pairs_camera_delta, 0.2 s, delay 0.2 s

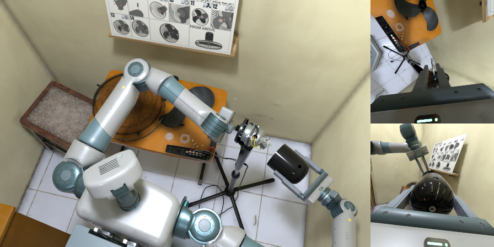R 396 156 1318, -69 -63 36, 72 -63 28, 108. L 175 4 1381, 30 -1 95, 42 -89 -14, 25. Base. Camera 2259, -3 -44 -90

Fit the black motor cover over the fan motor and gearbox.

R: position x=-4 y=+4 z=+7 rotation rx=+0.2 ry=+0.1 rz=-0.6 grip=-5 | L: position x=+0 y=+0 z=+0 | base forward=+0 left=+0 turn_left=+0.0
